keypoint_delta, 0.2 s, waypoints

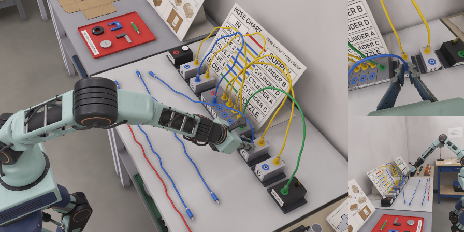R 249 1039 765, 63 70 32, 46 0 -89, 12. Base. Camera 1121, 0 76 65, 100 0 0

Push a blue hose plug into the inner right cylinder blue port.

R498516500504504487492504509
